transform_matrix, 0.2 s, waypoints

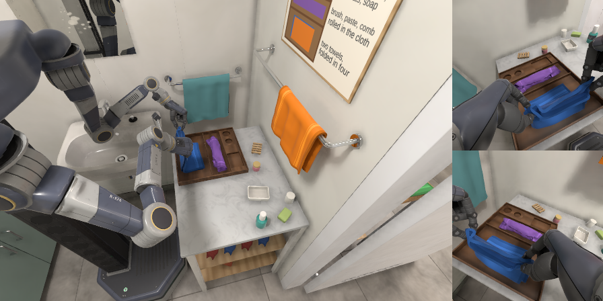R 381 136 149, -12 38 -92, 99 8 -10, 0, tips 13 38 125, 20 52 126, 7 45 63, -10 43 56, -22 42 50. L 383 289 148, -12 -38 -92, -99 7 10, 0, tips 12 -38 123, 17 -56 125, 7 -45 63, -10 -43 56, -22 -42 51. Base. Camera 429 -530 850, 15 66 -74, 97 -23 -1
right matrix: -0.031 0.992 -0.123 0.381 0.921 0.076 0.382 0.136 0.389 -0.102 -0.916 0.149; gripper: 0.000; thumb: 0.013 0.038 0.125; index: 0.020 0.052 0.126; middle: 0.007 0.045 0.063; ring: -0.010 0.043 0.056; little: -0.022 0.042 0.050
left matrix: -0.023 -0.993 -0.116 0.383 -0.921 0.066 -0.384 0.289 0.389 0.098 -0.916 0.148; gripper: 0.000; thumb: 0.012 -0.038 0.123; index: 0.017 -0.056 0.125; middle: 0.007 -0.045 0.063; ring: -0.010 -0.043 0.056; little: -0.022 -0.042 0.051
base: 0.000 0.000 0.000

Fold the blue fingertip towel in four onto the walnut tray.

right matrix: -0.028 0.991 -0.131 0.379 0.923 0.076 0.377 0.136 0.383 -0.110 -0.917 0.146; thumb: 0.016 0.052 0.120; index: 0.019 0.037 0.121; middle: 0.007 0.044 0.063; ring: -0.010 0.044 0.055; little: -0.021 0.041 0.051
left matrix: -0.022 -0.992 -0.121 0.381 -0.922 0.066 -0.381 0.289 0.386 0.103 -0.917 0.145; thumb: 0.016 -0.048 0.121; index: 0.018 -0.045 0.121; middle: 0.006 -0.045 0.063
